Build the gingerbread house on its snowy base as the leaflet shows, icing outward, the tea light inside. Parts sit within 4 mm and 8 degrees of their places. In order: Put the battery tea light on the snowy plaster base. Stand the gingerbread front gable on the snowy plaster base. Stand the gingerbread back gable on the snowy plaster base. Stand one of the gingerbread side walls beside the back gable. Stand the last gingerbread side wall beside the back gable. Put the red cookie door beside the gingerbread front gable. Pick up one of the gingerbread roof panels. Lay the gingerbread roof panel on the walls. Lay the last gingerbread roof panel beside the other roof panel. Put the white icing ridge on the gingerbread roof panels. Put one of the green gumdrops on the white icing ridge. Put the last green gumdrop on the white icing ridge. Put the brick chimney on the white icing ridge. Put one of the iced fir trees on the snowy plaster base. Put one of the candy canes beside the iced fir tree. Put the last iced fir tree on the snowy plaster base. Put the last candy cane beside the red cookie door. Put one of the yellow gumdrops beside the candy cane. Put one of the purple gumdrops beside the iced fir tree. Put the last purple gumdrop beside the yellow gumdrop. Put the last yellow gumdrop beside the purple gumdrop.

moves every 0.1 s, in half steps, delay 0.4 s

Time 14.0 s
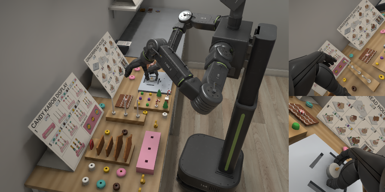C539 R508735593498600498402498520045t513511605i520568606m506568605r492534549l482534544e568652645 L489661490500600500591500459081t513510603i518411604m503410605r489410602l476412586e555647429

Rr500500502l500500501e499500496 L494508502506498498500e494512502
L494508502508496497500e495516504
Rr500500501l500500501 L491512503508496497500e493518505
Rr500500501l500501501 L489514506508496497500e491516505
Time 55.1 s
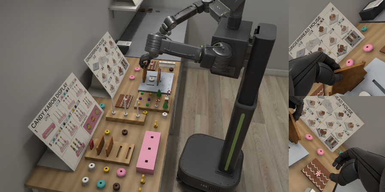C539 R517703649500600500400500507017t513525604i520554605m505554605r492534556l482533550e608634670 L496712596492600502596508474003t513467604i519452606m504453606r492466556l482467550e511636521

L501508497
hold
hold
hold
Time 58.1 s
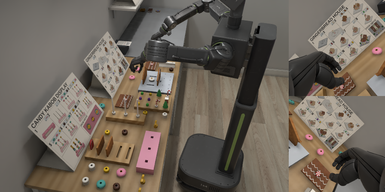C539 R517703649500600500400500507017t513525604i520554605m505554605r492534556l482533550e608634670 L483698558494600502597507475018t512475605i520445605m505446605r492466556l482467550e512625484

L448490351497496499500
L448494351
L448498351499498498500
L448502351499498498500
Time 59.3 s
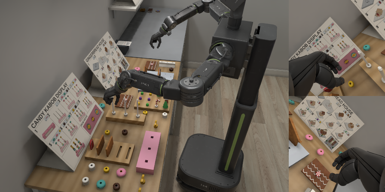C539 R517703649500600500400500507017t513525604i520554605m505554605r492534556l482533550e608634670 L455696481498600501598502478018t512475605i520445605m505446605r492466556l482467550e542644436

L464582400
L476586436498498501500
R503500501 L489576468
L499550492
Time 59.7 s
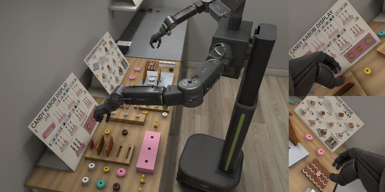C539 R517703649500600500400500507017t513525604i520554605m505554605r492534556l482533550e608634670 L446703456500600501598500479018t512475605i520445605m505446605r492466556l482467550e542645436

L503524501
hold
hold
hold
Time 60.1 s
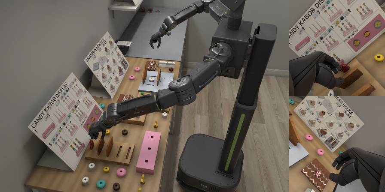C539 R516703649500600500400500507017t513525604i520554605m505554605r492534556l482533550e608634670 L442717445500600501598500480018t512475605i520445605m505446605r492466556l482467550e535647442

hold
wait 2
L504496505
L505496507
hold
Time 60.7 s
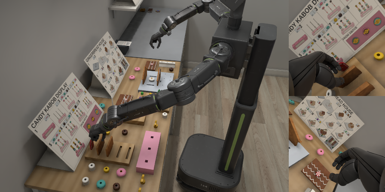C539 R517703649500600500400500507017t513525604i520554605m505554605r492534556l482533550e608634670 L442719445500600500598500480018t512475605i520445605m505446605r492466556l482467550e534648443

hold
hold
L502506499t500501500i500499500m500499500
L500516500t500502500m500498500
L500524500
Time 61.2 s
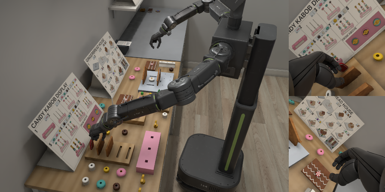C539 R517703649500600500400500507017t513525604i520554605m505554605r492534556l482533550e608634670 L442719446500600500598500480018t512475605i520445605m505446605r492466556l482467550e534648442

L501528502
L503526501
L503522501
L504514501
hold
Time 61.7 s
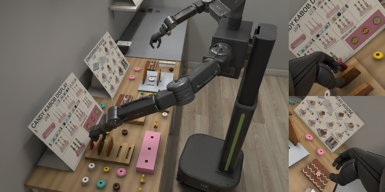C539 R517703649500600500400500507017t513525604i520554605m505554605r492534556l482533550e608634670 L442722446500600500598500480020t512477605i520445605m505444605r492466556l482467550e533649443

hold
hold
hold
hold
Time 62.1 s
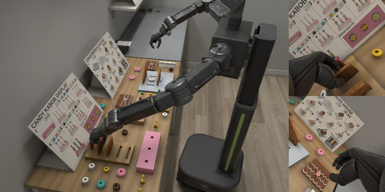C539 R517703649500600500400500507017t513525604i520554605m505554605r492534556l482533550e608634670 L442726446500600500598500480021t512477605i520445605m505444605r492466556l482467550e532651445

Lt502488499i498507500m498509500
hold
Li499507500
Lm500504500
Lt500494499i499506499m501505499
Lt500490498i499508498m501507498
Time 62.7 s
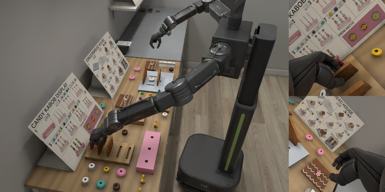C539 R517703649500600500400500507017t513525604i520554605m505554605r492534556l482533550e608634670 L442726446500600500598500480017t512475605i519446606m504446605r492466556l482467550e532651445

Lt500487496i499508498m501508497
Lt500484495
Lt500482493m500508496
Lt500480491m500508495
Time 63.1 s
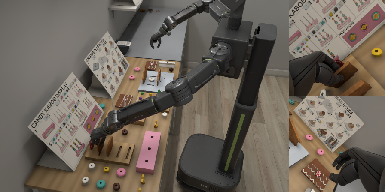C539 R517703649500600500400500507017t513525604i520554605m505554605r492534556l482533550e608634670 L442726446500600500598500480005t514469605i518451606m503452606r492466556l482467550e532651445

hold
hold
hold
hold
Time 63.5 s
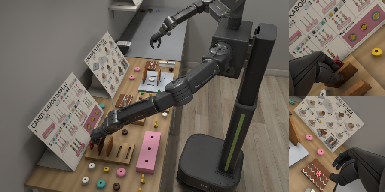C539 R517703649500600500400500507017t513525604i520554605m505554605r492534556l482533550e608634670 L442726446500600500598500480003t513468605i517452606m504453606r492466556l482467550e532651445

hold
hold
L502498499
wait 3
L503484501
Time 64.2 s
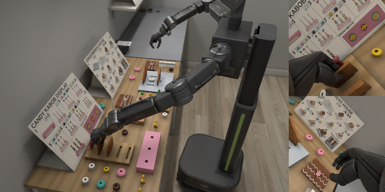C539 R517703649500600500400500507017t513525604i520554605m505554605r492534556l482533550e608634670 L442726446500600500598500480003t513467604i517451607m504452606r492466556l482467550e532651445

L503470501
L503456501
L506446504500502500500
L508426512500504500500
L514408529500506500500
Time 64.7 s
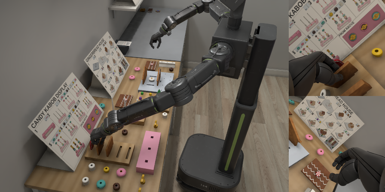C539 R517703649500600500400500507017t513525604i520554605m505554605r492534556l482533550e608634670 L442726446500600500598500480003t513467604i517451607m504452606r492466556l482467550e532651445

L525392555500510500500
L537388582501514502500
L549394606501518502500
L554406621501520502500
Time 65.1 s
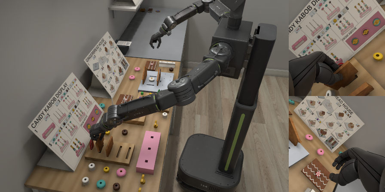C539 R517703649500600500400500507017t513525604i520554605m505554605r492534556l482533550e608634670 L442718446500600500598500479003t513466604i517451607m504452606r492466556l482467550e534648442

L558420630500520500500
L560432638502522499500
L562442642502522499500
L565450645502524499500
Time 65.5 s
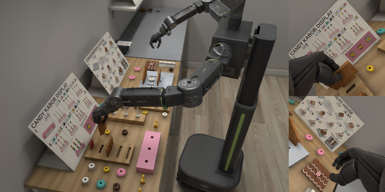C539 R517703649500600500400500507017t513525604i520554605m505554605r492534556l482533550e608634670 L447700458499600500596501472003t513466604i517451607m504452606r492466556l482467550e542645436

L565458647502524499500e474478517
L566464649502526499500e468474524
L567470650502526499500e458470531
L567476650502524499500e449468541
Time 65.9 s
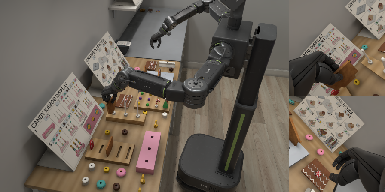C539 R517703649500600500400500507017t513525604i520554605m505554605r492534556l482533550e608634670 L457687480498600500592502461003t513466604i517451607m504452606r492466556l482467550e544645435

L567480650502524499500e443464549
L567484650502524499500e439460557
L569490650502526499500e435460569
L569494650502526499500e433462580
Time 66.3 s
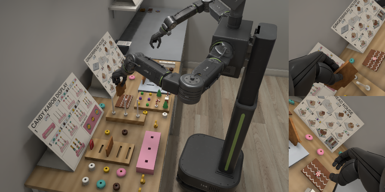C539 R517703649500600500400500507017t513525604i520554605m505554605r492534556l482533550e607634670 L468681505498600501586502449003t513466604i517451607m504452606r492466556l482467550e540641438

L569500650502524499500e432462591
L567506650502524499500e433464601
L567510650502524499500
L567516650502526499500
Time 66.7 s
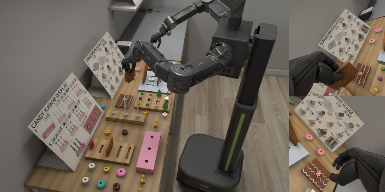C539 R517703649500600500400500507017t513525604i520554605m505554605r492534556l482533550e608634670 L478678531498600501578503437003t513466604i517451607m504452606r492466556l482467550e530634447

L566524649503524501500
L565532647504524501500e455498634
L564544643504524501500e464508640
L563554639502524499500e472520639
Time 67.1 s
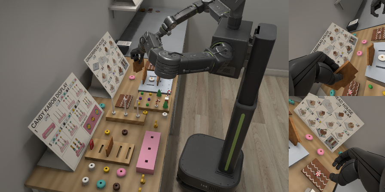C539 R517703649500600500400500507017t513525604i520554605m505554605r492534556l482533550e608634670 L489678556498600502568503427003t513466604i517451607m504452606r492466556l482467550e519628464

L560572630502522499500e479538636
L553590617502520499500e487556627
L541610589503516501500e493572602
L529618560e497576571
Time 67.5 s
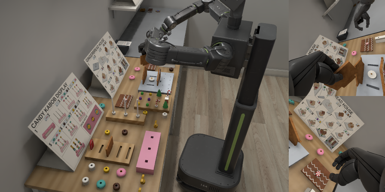C539 R517703649500600500400500507017t513525604i520554605m505554605r492534556l482533550e608634670 L500683581497600503557504418003t513466604i517451607m504452606r492466556l482467550e511627486

L517610530503506501500e499574547
L508592510e500562525
L504574501
L503560497502500499500
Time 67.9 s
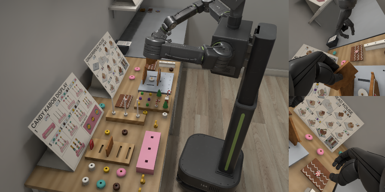C539 R517703649500600500400500507017t513525604i520554605m505554605r492534556l482533550e608634670 L509697602498600503547504412003t513466604i517451607m504452606r492466556l482467550e508634508

L501536497
hold
hold
hold
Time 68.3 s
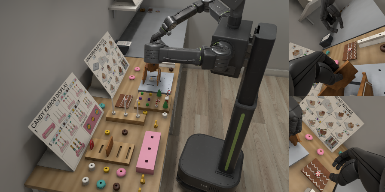C539 R517703649500600500400500507017t513525604i520554605m505554605r492534556l482533550e608634670 L511714606497600504545504411003t513466604i517451607m504452606r492466556l482467550e508645514

hold
hold
hold
L501498496
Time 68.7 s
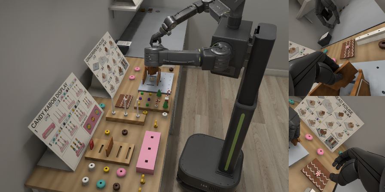C539 R517703649500600500400500507017t513525604i520554605m505554605r492534556l482533550e608634670 L511719606498600504545505411003t513466604i517451607m504452606r492466556l482467550e508649514

hold
hold
L501500496
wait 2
L501498497500502500500
L501500496506512500500
L501500496510524499500
L502504493516534499500
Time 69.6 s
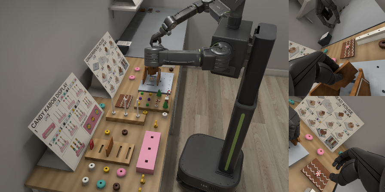C539 R517703649500600500400500507017t513525604i520554605m505554605r492534556l482533550e608634670 L511719606498600504545505411003t513466604i517451607m504452606r492466556l482467550e508649513

L501504491516538497500
L502506493512540498500
L501506496506542498500
L502506499502542499500
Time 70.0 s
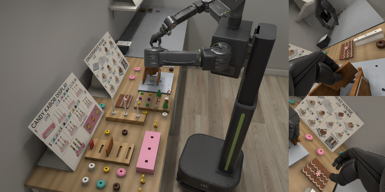C539 R517703649500600500400500507017t513525604i520554605m505554605r492534556l482533550e608634670 L511719606499600508537508407003t513466604i517451607m504452606r492466556l482467550e508649512

L497504503501536502500e502484518
L494502500501534502500e499552484
L496504495500538500500
L499504492499544498500
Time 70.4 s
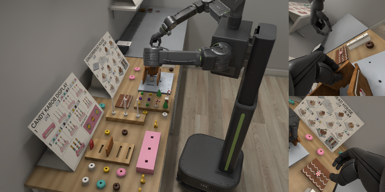C539 R517703649500600500400500507017t513525604i520554605m505554605r492534556l482533550e608634670 L511721605503599514514513402003t513466604i517451607m504452606r492466556l482467550e508646510

L502504495502546499500
L503504497502538499500
L504504499502524499500
L502504499
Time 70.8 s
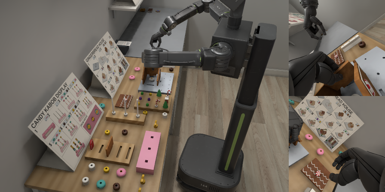C539 R517703649500600500400500507017t513525604i520554605m505554605r492534556l482533550e608634670 L510722605505599512492513401003t513466604i517451607m504452606r492466556l482467550e508649510

L501506497
L503506497
L503508497
L501508497
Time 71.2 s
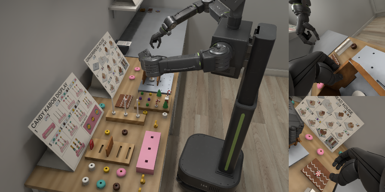C539 R517703649500600500400500507017t513525604i520554605m505554605r492534556l482533550e608634670 L510722605508599512473513405003t513466604i517451607m504452606r492466556l482467550e509659509

L501510497
L501510497
L501510497
hold
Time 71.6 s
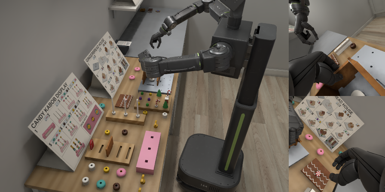C539 R517703649500600500400500507017t513525604i520554605m505554605r492534556l482533550e608634670 L511724605509599512472513405003t513466604i517451607m504452606r492466556l482467550e509660509

L501504497
hold
hold
hold
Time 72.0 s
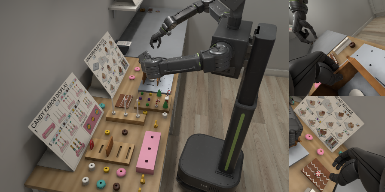C539 R517703649500600500400500507017t513525604i520554605m505554605r492534556l482533550e608634670 L511726605508599511472513405003t513466604i517451607m504452606r492466556l482467550e510662509

Lt498499500i500507498m500501500
L502500499t499500500i500502500
Lt500500499i500499500m500499500
Lt500500499i499498500
